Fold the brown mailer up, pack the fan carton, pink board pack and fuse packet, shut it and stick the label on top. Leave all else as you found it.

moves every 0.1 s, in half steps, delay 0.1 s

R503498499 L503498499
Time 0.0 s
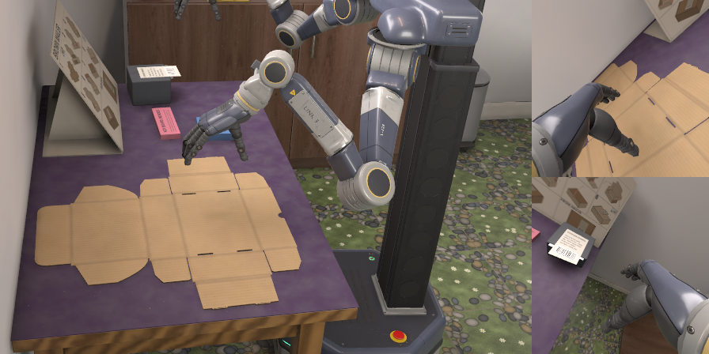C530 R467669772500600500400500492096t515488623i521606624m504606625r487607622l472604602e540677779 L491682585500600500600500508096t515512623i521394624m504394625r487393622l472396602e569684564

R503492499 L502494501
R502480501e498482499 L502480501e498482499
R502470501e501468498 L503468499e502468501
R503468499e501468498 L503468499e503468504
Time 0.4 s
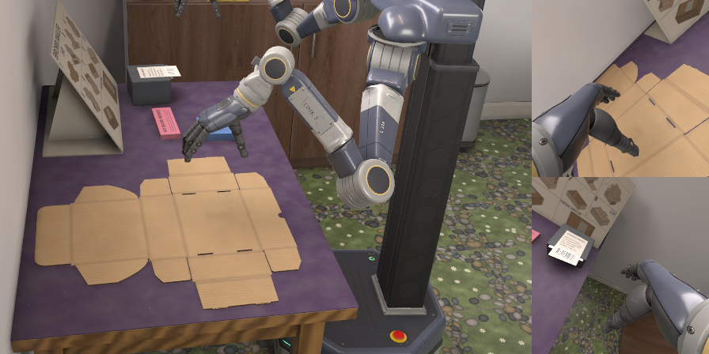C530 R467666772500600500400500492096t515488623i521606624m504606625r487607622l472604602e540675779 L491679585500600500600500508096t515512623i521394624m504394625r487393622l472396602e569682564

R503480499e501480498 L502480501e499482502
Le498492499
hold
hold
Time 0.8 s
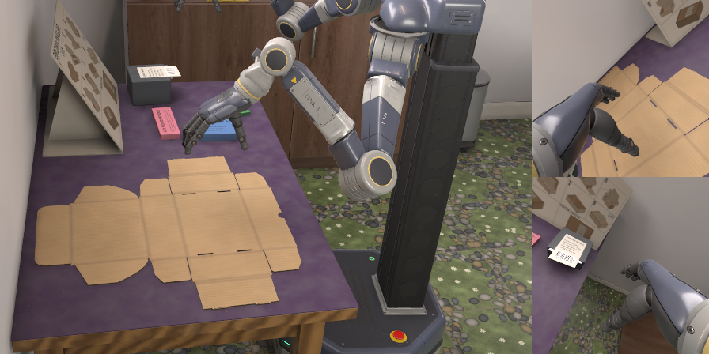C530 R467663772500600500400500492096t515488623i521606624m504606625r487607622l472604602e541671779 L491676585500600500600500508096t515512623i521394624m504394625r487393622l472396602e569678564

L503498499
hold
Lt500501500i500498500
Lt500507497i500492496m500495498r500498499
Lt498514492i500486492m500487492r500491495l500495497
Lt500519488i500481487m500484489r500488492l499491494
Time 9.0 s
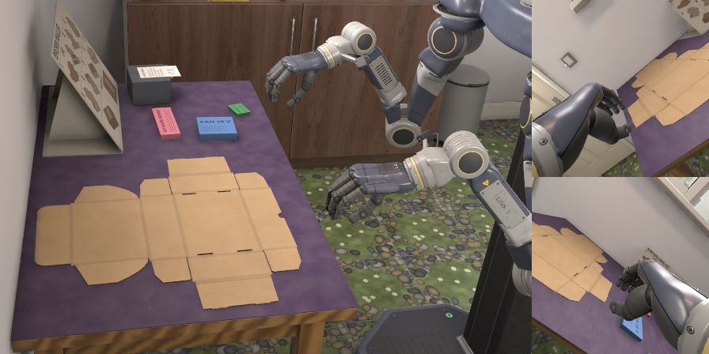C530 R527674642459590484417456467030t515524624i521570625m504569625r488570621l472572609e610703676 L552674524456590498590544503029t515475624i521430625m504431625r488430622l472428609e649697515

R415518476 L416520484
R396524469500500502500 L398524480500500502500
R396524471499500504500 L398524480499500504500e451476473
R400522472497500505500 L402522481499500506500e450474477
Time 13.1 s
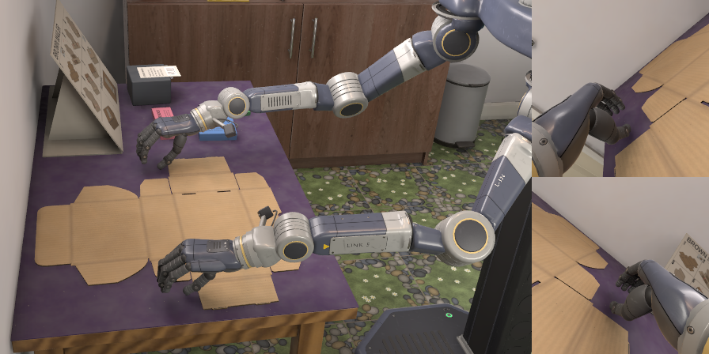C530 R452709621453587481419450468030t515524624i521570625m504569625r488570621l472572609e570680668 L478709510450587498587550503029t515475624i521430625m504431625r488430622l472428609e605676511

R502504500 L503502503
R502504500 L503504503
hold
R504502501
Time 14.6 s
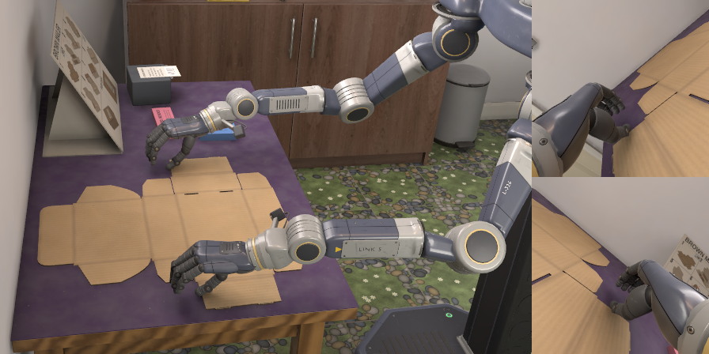C530 R458710622453587482420450467030t515525625i521570625m504569625r488570621l472572609e574684670 L484710511450587498587550502029t515475624i521430625m504431625r488430622l472428609e610681510

hold
B499500500
B490502500
B476504499
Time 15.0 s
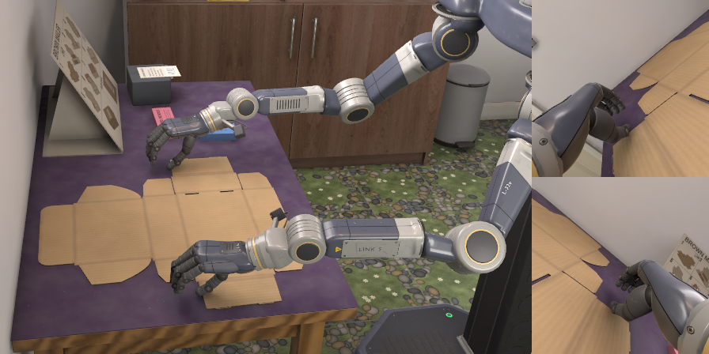C530 R458710623454587482420450468030t515525624i521570625m504569625r488570621l472572609e574684670 L484710511450587499587550502029t515475624i521430625m504431625r488430622l472428609e610680510

R510498500 Lt501504501 B463506498
Lt501506501 B458507498
Rt501494501 B463506499
Rt501496501 B477504499
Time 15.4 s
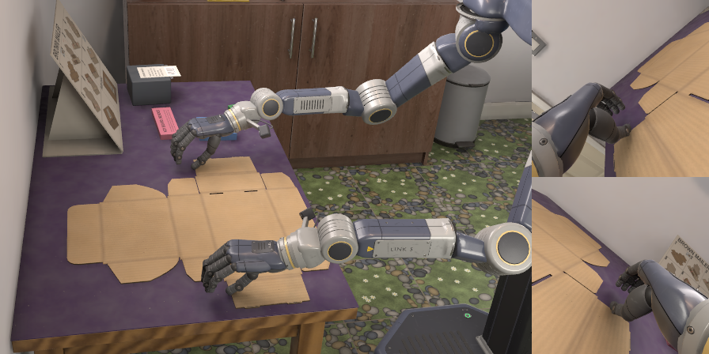C530 R475709624453586482420450468031t515523624i521570625m504569625r488570621l472572609e589685671 L501709513450587499587550502030t516476624i521430625m504431625r488430622l472428609e624681511

hold
Rt500501500 Lt499499500
Rt500501500 Lt499499500
hold
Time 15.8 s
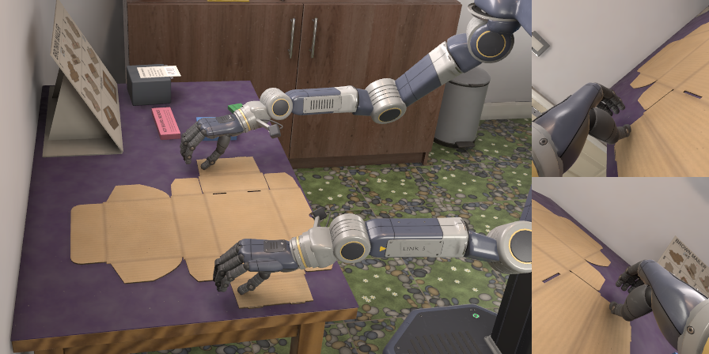C530 R477709624453587482420450468030t515525624i521570625m504569625r488570621l472572609e594684671 L503709513450587499587550502029t515475624i521430625m504431625r488430622l472428609e629680511

hold
Rt499497501
Rt499496501
Rt499495501 Lt501504501
Lt501505501
Rt500494501
R511500504 L507500504t501506501
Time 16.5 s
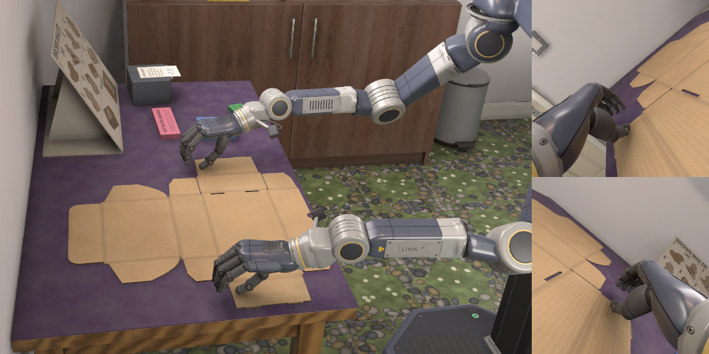C530 R478709624453587482420450468028t515527624i521570625m504569625r488570621l472572609e594684671 L503709513450587499587550502027t515473624i521430625m504431625r488430622l472428609e629680511

R529500510t500493501 L518500510
R550500517 L536502514500498500500t501506501
R566502518 L556502516
R574502518 L570504517t500506501
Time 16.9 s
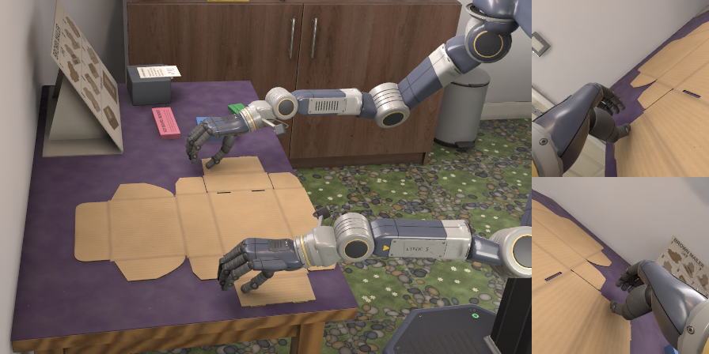C530 R483709626453587482420450468029t515525624i521570625m504569625r488570621l472572609e599688673 L506709514450587498586550502028t515474624i521430625m504431625r488430622l472428609e633684512

R578502518t500494500 L576504518t500507501
R576502516 L576504518
R572504515 L572504517
R569504514 L569504514
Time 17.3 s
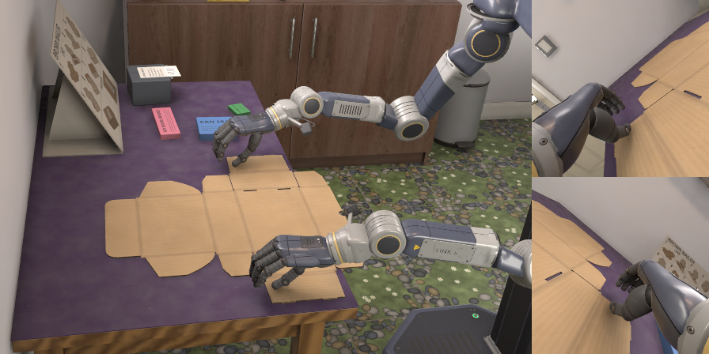C530 R499709630453586482420450468031t515524624i521570625m504569625r488570621l472572609e614697674 L522709518449586498586551502029t516475624i521430625m504431625r488430622l472428609e647693516

R561502513t500495501 L561504513t499507501
R545502509 L545504511e537516518
R523502505 L523504507
L508504502t500507501
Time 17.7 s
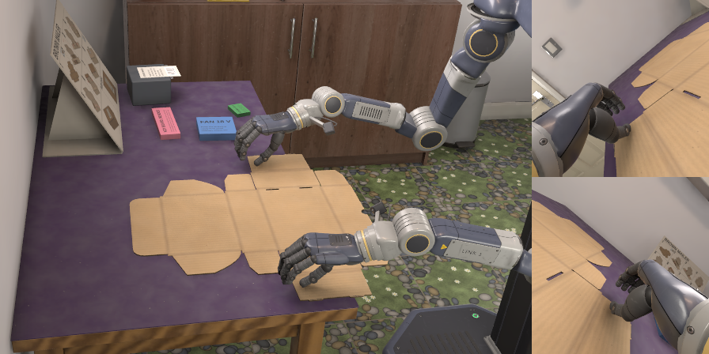C530 R511709632453586482420450468031t515524624i521570625m504569625r488570621l472572609e626703672 L534709520449586498586551502029t515475624i521430625m504431625r488430622l472428609e657699522

hold
Lt500508501
R502492500t500485501i500508500m500509500r500509500l500509500 L500492500t500516500i500492500m500492500r500492500l500492500
R502468502t500474500i500517500m500515500r500513501l500517500 L496464499t500526499i500485500m500485500r500485500l500486500
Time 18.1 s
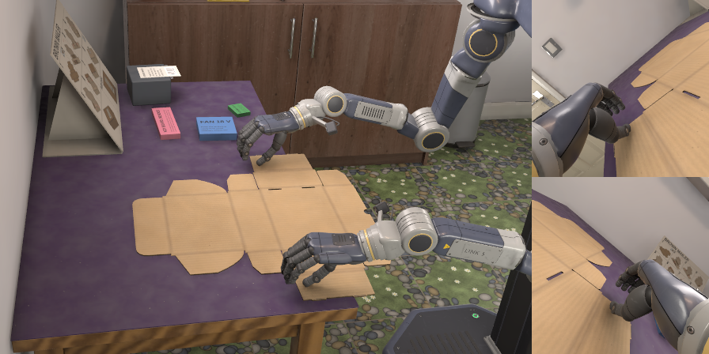C530 R512709633453587482420450468031t515524624i521570625m504570625r487570621l472572609e626703672 L535709521450587498586550502030t515476624i521430625m504431625r488430622l472428609e658699522

R505454503500498498500t500464497i500523500m500521500r500521501l500521498 L492446498504498499500t500526498r500488500
R517458508504494493500t500476497i500521500m500519500r500516500l500517495 L490446498511496496500t500507499r500493500
R528474512510492484500t500493500m500515500r500516499l500510496 L488462498518492493500t500494500l500498500
R540492514513488478500t500504502e482486527 L486480497526488491500t500491501m500499500
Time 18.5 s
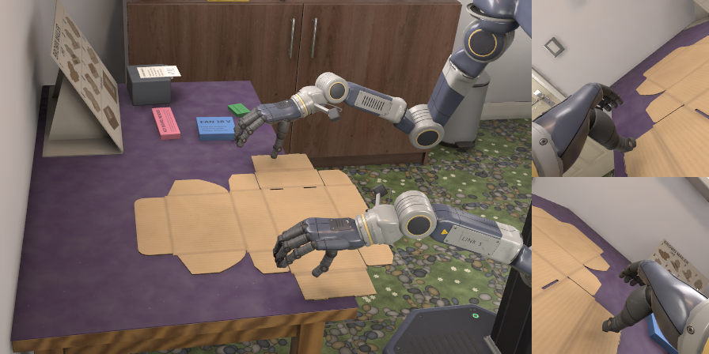C530 R514701634458589483418454465092t515489623i521597625m504594626r487592622l472596606e624701674 L532699520452588502588548507067t515499624i521416625m504416625r488416622l472414609e653696518

R548504516514484474500l500502499 L484492497531486488500
R551510519514484474500 L484494497531486488500t500497500
R552510517516484475500 L484496497531486488500
R552512517516484473500l500499501 L484496497531486488500t500499500
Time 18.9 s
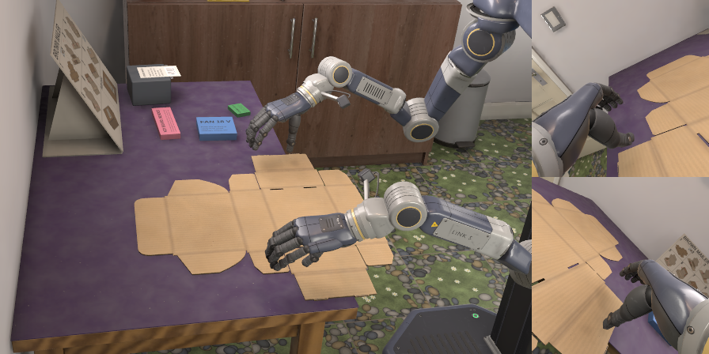C530 R525703637477597489416474452091t515494625i521599625m504599626r487600622l472599605e621699679 L529698520459589518590536526060t515491624i521416625m504416625r488416622l472413609e646693516

R552512515514484472500 L484496497531486488500
R552512517514486472500l500501500 L484498497531486488500
R542508515513488478500l500501500 L486498497531486488500
R521504506 L486496497531486488500
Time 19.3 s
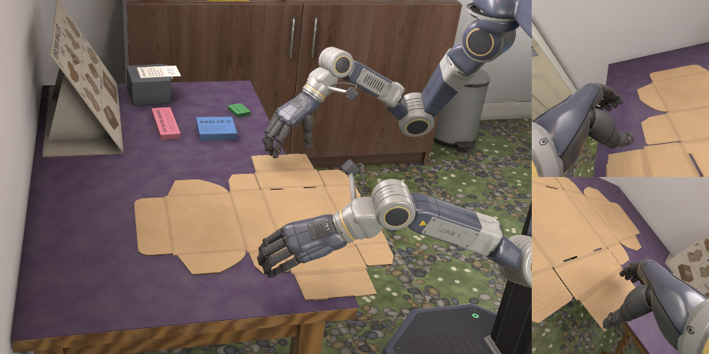C530 R536706641497600498419496441090t515494625i521599625m504599625r487600622l472599605e619697682 L525697520465587535589519542060t515491624i521416625m504416625r488416622l472413609e640690515

R506500501503498496500 L484496497533486489500e473478490
L484498497533486487500
L486498497532486486500
L486498497531486488500
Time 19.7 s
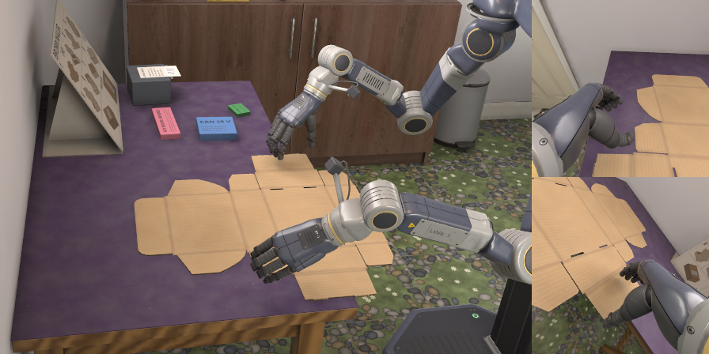C530 R538706642500600500420500439090t515494625i521599625m504599625r487600622l472600605e618696683 L522697520468579553585498553060t515491624i521416625m504416625r488416622l472413609e635686513

L486498497531486488500
L486500497531486488500
L484498499531486488500
L486500499531486488500
